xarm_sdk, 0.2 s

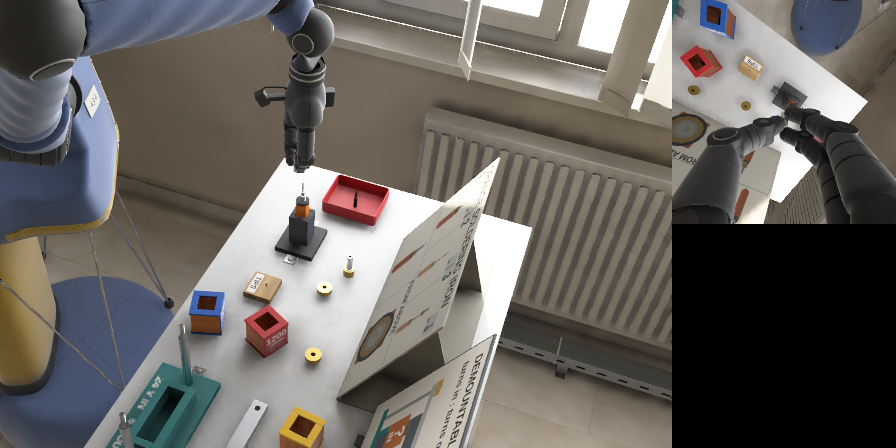R 548 -333 240, -4 4 -100, -1 100 4, 0, tips 0 -10 176, 15 10 179, -15 5 176. Camera 409 -1487 1182, 13 71 -69, 99 -13 5
arm.set_servo_cartesian([547.9, -333.2, 240.3, 177.9, -2.0, -179.2])
arm.set_gripper_position(0)
arm.move_thumb(0.0, -10.3, 175.9)
arm.move_index(15.2, 9.7, 178.7)
arm.move_middle(-15.2, 5.0, 176.1)

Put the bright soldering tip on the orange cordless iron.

arm.set_servo_cartesian([561.8, -311.9, 228.6, 176.7, -2.0, -179.2])
arm.move_thumb(0.0, -5.0, 173.9)
arm.move_index(15.2, 0.8, 174.8)
arm.move_middle(-15.2, 4.4, 175.7)
